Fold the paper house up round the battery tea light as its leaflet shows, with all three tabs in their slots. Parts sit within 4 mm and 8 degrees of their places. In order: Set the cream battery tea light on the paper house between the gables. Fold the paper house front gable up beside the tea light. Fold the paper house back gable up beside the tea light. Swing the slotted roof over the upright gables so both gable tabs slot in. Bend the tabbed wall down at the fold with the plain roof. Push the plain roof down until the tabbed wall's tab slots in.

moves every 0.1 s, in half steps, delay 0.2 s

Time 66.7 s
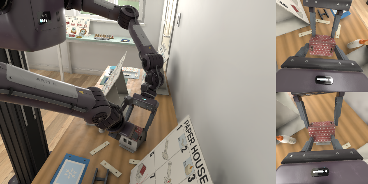C527 R499617385532577555586500449061e428521305 L505615394468577444414500551087e487517483

R503508510
hold
hold
R497496500
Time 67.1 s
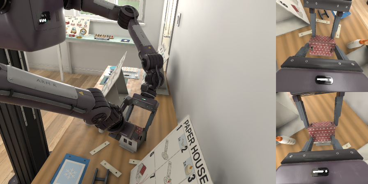C527 R499617386533577555586500449060e429522306 L505615394468577444414500551087e487517483

R492486494
R490476487
R487470480500500500500
R488474483
R490480487
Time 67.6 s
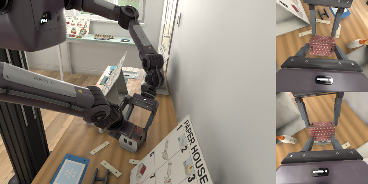C527 R498615384532577555586500449060e427520304 L505615394468577444414500551087e487517483

hold
R497496500
hold
hold
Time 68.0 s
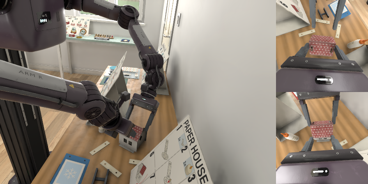C527 R496611381533577555586500449060e423518302 L505615394468577444414501551087e487517483

R500498500500500500540 L495506504500500500523
R500498500500500500540
R499498502500500500540
R499500502500500500540
R499500502500500500540
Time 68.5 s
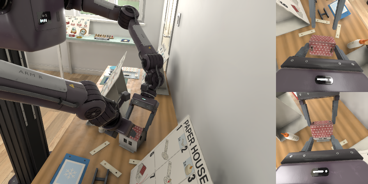C527 R496610381532577555586500449060e423518302 L505615394468577444414501551087e487517484

R499498502500500500537
R498498503
hold
hold
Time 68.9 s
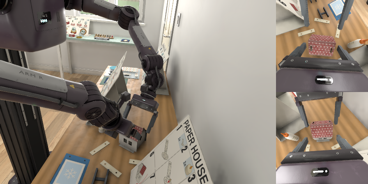C527 R497611381532577555586501449102e423518302 L504616394468577445414500551110e486517483

hold
R497496500 L500496503
R495484496 L504482511
R493468492 L509466522
R490456490 L509448522
